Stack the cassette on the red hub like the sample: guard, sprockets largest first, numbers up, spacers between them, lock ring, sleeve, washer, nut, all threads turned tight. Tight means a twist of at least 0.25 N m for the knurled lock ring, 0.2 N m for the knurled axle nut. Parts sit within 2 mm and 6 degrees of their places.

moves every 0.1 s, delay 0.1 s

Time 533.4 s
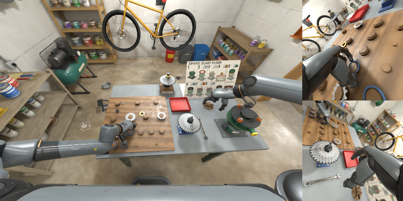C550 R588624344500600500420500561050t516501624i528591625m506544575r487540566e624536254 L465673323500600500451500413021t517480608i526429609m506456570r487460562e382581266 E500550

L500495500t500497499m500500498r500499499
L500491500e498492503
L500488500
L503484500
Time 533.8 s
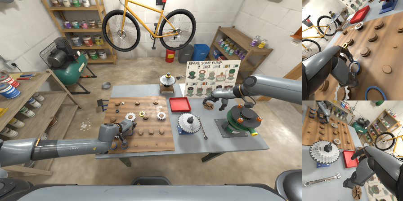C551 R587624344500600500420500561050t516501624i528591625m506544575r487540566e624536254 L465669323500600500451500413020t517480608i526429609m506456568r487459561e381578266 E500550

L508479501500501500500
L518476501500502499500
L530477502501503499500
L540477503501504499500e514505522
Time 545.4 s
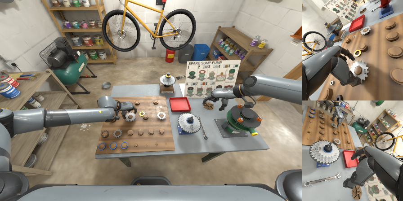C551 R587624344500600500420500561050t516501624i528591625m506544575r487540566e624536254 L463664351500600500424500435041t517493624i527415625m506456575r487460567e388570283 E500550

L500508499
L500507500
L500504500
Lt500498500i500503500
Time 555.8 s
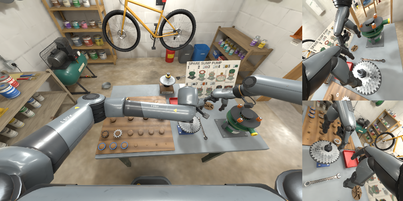C551 R587625344500600500420500561050t516501624i528591625m506544575r487540566e624536254 L558627330504600494426499432054t517501624i528405626m506456575r487460566e447580307 E500550

Lt500510498i501493498
hold
hold
Li500499500
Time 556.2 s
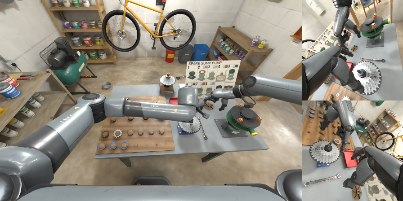C551 R587625344500600500420500561050t516501624i528591625m506544575r487540566e624536254 L558627330504600494426499432071t517513622i529395624m506456575r487460566e447580307 E500550

hold
L496500499t500489502i499509501
L486500496500499500500t500484501i499512501e485500501
L473501493501497500500t500483497i499511501e473502499
L463503489501496500500t500488492i499511495e465504496
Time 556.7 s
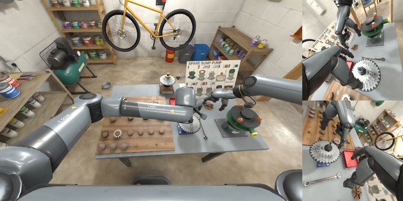C551 R587624344500600500420500561050t516501624i528591625m506544575r487540566e623536254 L552626328504600495428500431050t517498623i528406625m506456575r487460566e441580307 E500550

L456506487500496501500t500488486i499512489
L454511487500496501500t500496493i499512485
L454515487500495501500t500496493i500504493
L455517487500495502500t500499500i500500499
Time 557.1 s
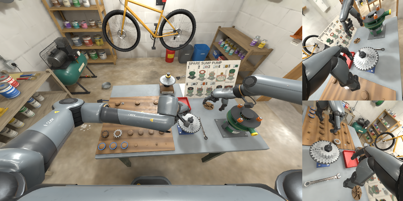C551 R588624344500600500420500561050t516501624i528591625m506544575r487540566e624536254 L533631323504600496433500426033t517488612i527421612m506456575r487460566e423583301 E500550

L454519487500495502500t501494498i500503501m500500499r500500499
L455520487501496501500t500499500i500501500m500500501r500500501e461502477
L455520487501496501500t501496499i500505498m500500499r500500499e461499475
L454520487500495501500t500494499i499507498m500500497r500500497e463499472
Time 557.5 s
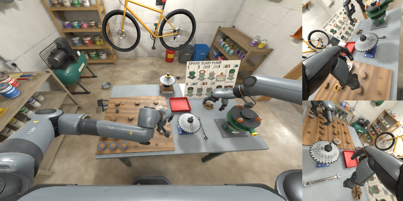C551 R587625344500600500420500561050t516501624i528591625m506544575r487540566e624536254 L513639317503600498438500422029t517485610i527422612m506456575r487460566e405585291 E500550

L455520487500495501500t500493499i499508498r500500497e465497470
L455520487500496501500t500495499i500505499m500500497r500500497
L455519488500496501500t500503498i501497498m500500503r500500503
L455519488500495501500t500508499i501492499
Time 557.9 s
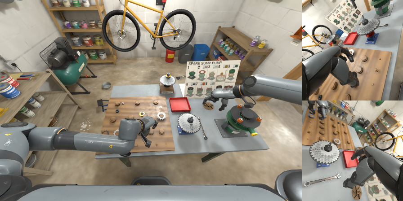C551 R587625344500600500420500561050t516501624i528591625m506544575r487540566e624536254 L493648312502600498444500417020t518479609i526429610m506456572r487460563e390583277 E500550

L455519487501495502500
L456520487501496502500e477485468
L456519487500496501500e479481470
L457519488500495500500e482481470
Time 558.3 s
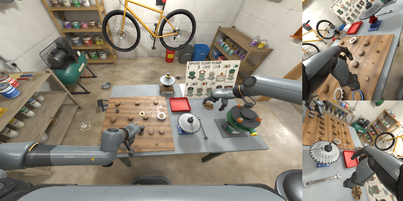C551 R588624344500600500420500561050t516501624i528591625m506544575r487540566e624536254 L473656306500600499450500414031t517486608i527421610m506456575r487460567e379576262 E500550

L461517489501496500500e487483474
L468514491501497501500
L478509494500498501500
L489504497
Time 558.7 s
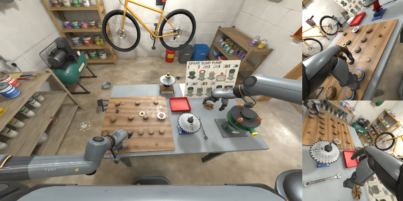C550 R588624344500600500420500561050t516501624i528591625m506544575r487540566e624536254 L459662303500600500454500411031t517486608i527421610m506456575r487460567e374570253 E500550

hold
hold
hold
L500508501
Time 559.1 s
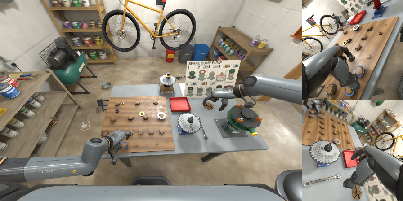C551 R587624344500600500420500561050t516501624i528591625m506544575r487540566e624536254 L458662302500600500454500411031t517486608i527421610m506456575r487460567e374569252 E500550

L500515502
L500517502
L499515501
L500511501
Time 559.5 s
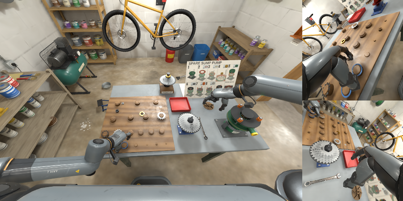C551 R588624344500600500420500561050t516501624i528591625m506544575r487540566e624536254 L458669303500600500454500411031t517486608i527421610m506456575r487460567e376574252 E500550

L500508500
L500508499
L500508500
hold
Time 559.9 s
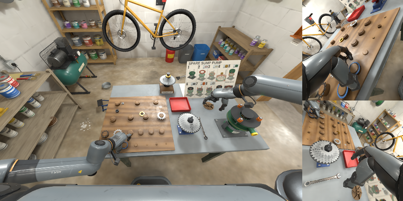C551 R588624344500600500420500561050t516501624i528591625m506544575r487540566e624536254 L458672303500600500454500411031t517486608i527421610m506456575r487460567e376577252 E500550

L500501500
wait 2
Lt500497499i500503499
Lt500494499i500505499
hold
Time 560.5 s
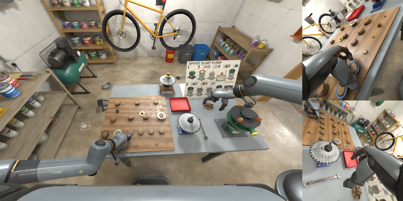C551 R588624344500600500420500561050t516501624i528591625m506544575r487540566e624536254 L458673303500600500454500411028t517484608i527424609m506456575r487460567e376577252 E500550

Lt500495500i500505500
Lt500501500i500505500
Li500505500
Li500502500
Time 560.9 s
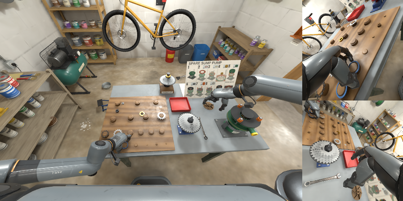C551 R587624344500600500420500561050t516501624i528591625m506544575r487540566e624536254 L458673303500600500454500411024t517483608i526430609m506456575r487460567e376577252 E500550

Lt500497500m500500499
Lt501494499i500502499m500500497r500500497
Lt501493499i500504498
Lm500500497r500500497
Lt500493498i499506498m500500497r500500497
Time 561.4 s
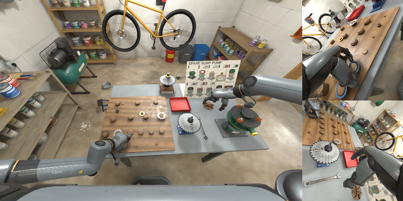C550 R588624344500600500420500561050t516501624i528591625m506544575r487540566e624536255 L458673303500600500454500411022t517481608i526430608m506456572r487460564e377577252 E500550

Lm500500497r500500497
Lt501495499i500505500m500500497r500500497
Lt501496499i500503500m500500497r500500497
L500500501
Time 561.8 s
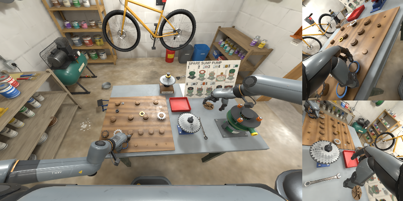C550 R588624344500600500420500561050t516501624i528591625m506544575r487540566e624536255 L458672303500600500454500411021t517480608i526431609m506456568r487460560e376577252 E500550

L500497501r500499499
L500494501
L501490501
L502486501r500500501
